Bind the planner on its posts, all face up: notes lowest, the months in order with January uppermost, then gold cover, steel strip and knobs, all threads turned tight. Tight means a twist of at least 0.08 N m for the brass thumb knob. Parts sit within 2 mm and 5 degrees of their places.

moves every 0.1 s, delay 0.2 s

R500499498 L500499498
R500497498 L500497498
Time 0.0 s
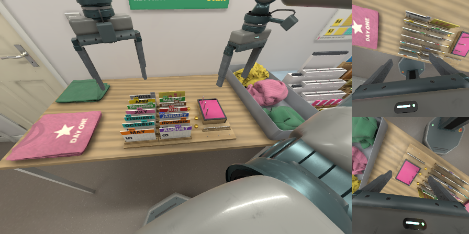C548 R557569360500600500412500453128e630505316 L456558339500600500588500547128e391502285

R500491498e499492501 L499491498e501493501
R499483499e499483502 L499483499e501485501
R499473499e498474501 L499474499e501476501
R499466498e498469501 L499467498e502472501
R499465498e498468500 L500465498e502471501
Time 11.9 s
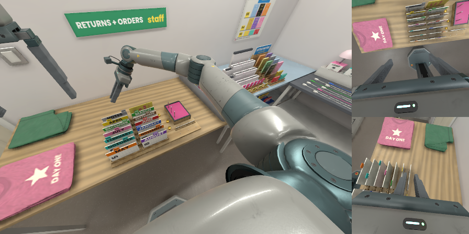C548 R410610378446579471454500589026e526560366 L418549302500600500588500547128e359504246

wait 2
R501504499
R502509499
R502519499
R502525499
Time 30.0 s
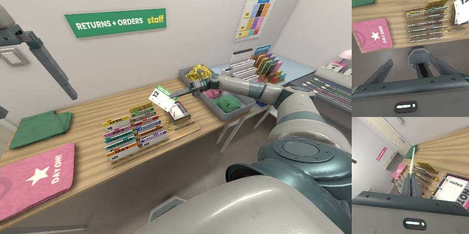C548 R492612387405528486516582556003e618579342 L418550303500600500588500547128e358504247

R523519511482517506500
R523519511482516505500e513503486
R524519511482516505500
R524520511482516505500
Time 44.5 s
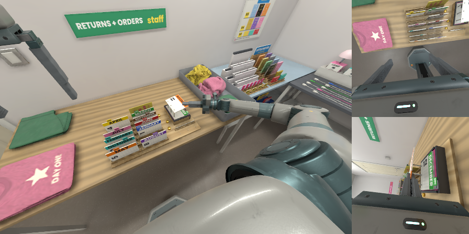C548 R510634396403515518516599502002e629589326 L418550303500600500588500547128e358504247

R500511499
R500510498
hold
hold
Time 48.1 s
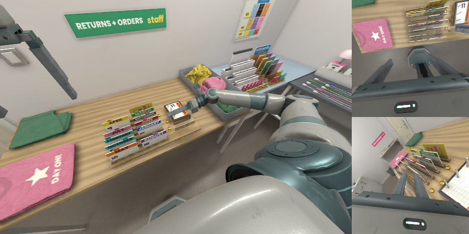C548 R485625361410539479513568572026e622584336 L418550303500600500588500547128e358504247

R447495468519483495500e447503536
R453498471519483495500
R459501475519483494500
R464504477519483494500
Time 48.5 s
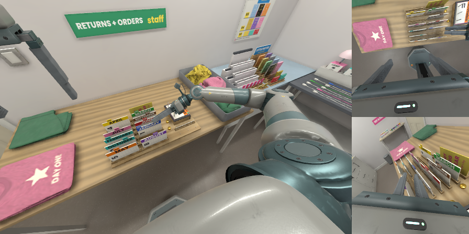C548 R466623349418550471499549587026e603586350 L418550303500600500588500547128e358504247

R467505479518483494500
R468506479518483494500
R468505480519483494500
R468506480519483494500
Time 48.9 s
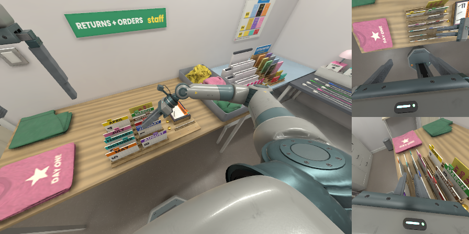C548 R456624343426560468486533593026e591586356 L418550303500600500588500547128e358504247

R468506481519483495500
R468506481518483495500
R468507482518484495500
R470515483515486495500
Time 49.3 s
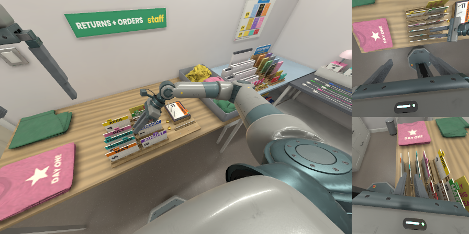C548 R445626337437571468469514594026e575584362 L418550303500600500588500547128e359504247

R474525485511490497500
R482535489506494498500e472512498
R490539493
R496533497
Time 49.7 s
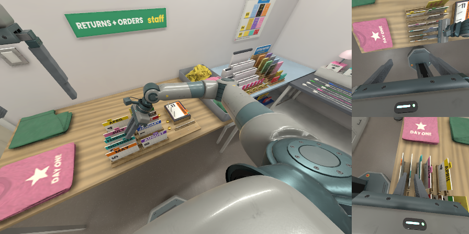C548 R436632332445578471456502590026e558583365 L418550303500600500588500547128e359504247

R499523498
R500512499
hold
hold
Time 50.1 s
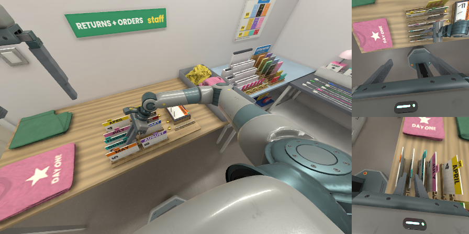C548 R434643331445579471454501589026e554588364 L418550303500600500588500547128e359504246

R501499499501500500474
hold
hold
hold
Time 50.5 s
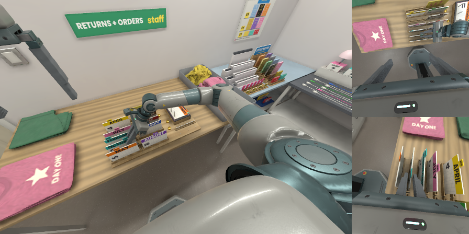C548 R434643331445579472455501589004e554589363 L418550303500600500588500547128e359504247

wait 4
R502500499
hold
hold
R502493499
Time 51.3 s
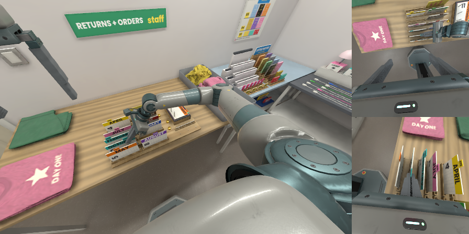C548 R434643331445579472454500589002e554589363 L418550303500600500588500547128e359504246

R502484499
R501465499
R501449498499501500500
R501437498498502501500
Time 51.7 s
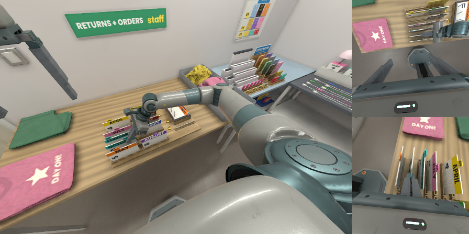C548 R434642331445579472454500589002e555588363 L418550303500600500588500547128e359504246

R502434499496503501500
R502437501492506502500e507472507
R504443503488510504500
R507449505484514505500
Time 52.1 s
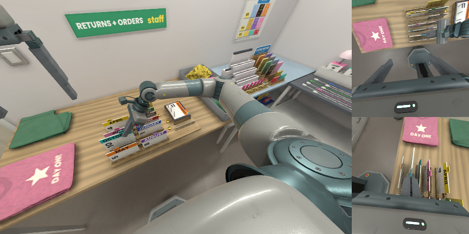C548 R434625331444578472456501590002e554580366 L418550303500600500588500547128e359504247

R512455508482515506500
R524467517482515505500
R535480527483515505500
R546491536483515505500
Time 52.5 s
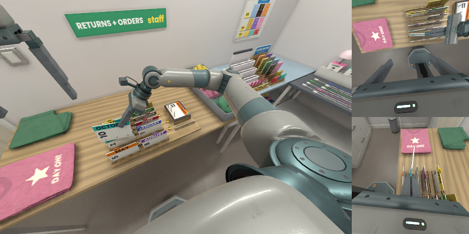C548 R436608333437571468468514594002e561574367 L418550303500600500588500547128e359504247

R553497540484514506500
R556500542484514505500
R556501543484514505500
R556501544484514505500e560503472
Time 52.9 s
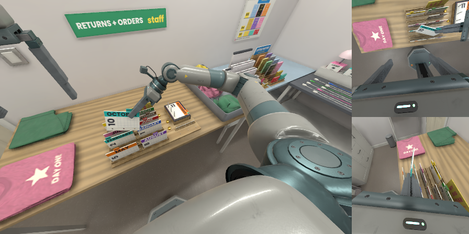C548 R448603343428561467482530594002e580577363 L418550303500600500588500547128e359504246

R556501544484514505500
R556500544484514505500
R555501543484514505500
R552502541484514505500
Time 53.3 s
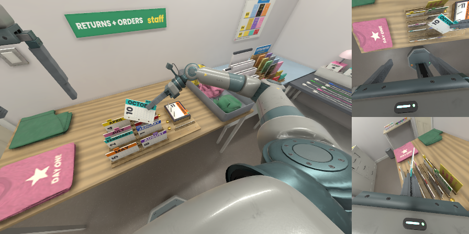C548 R466603357420551468494546589002e601579354 L418550303500600500588500547128e358504246

R547504538484515505500
R538509532483515505500
R530513525482516505500
R523517520482516505500
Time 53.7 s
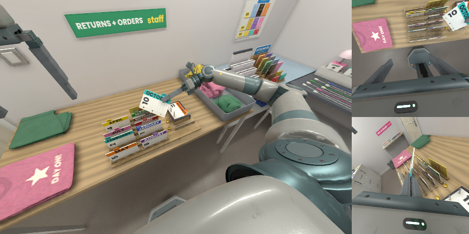C548 R483604371413541473505562579002e614579345 L418550303500600500588500547128e358504247

R520518518482517505500
R519519518482516505500
R519519518482516505500
R519519518482516505500
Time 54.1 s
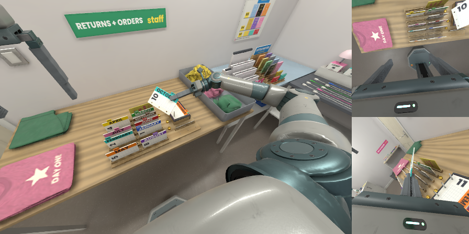C548 R492609379407531482514576563002e621580338 L418550303500600500588500547128e358504247

R520520518482517505500
R520519518482517506500
R520519518482517506500
R520520518482516506500
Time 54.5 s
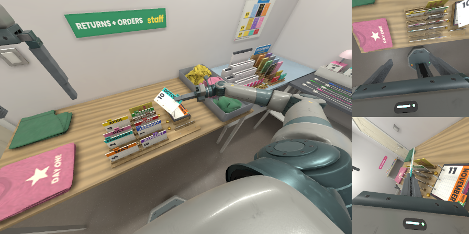C548 R498616385403524493519588543002e625583334 L418550303500600500588500547128e358504247

R520520518482516505500
R519520517483515505500
R518520515484514504500
R513520511488511504500
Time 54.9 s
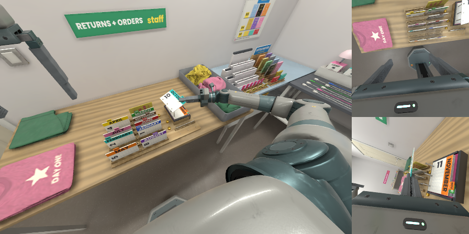C548 R505622392402517507519596521002e628585329 L418550303500600500588500547128e358504247

R508520506
R503518502497503501500
R501513500
R500508499
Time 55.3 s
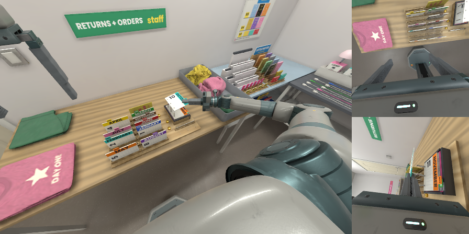C548 R510629396403515518516599504002e629588326 L418550303500600500588500547128e358504247

hold
hold
hold
hold
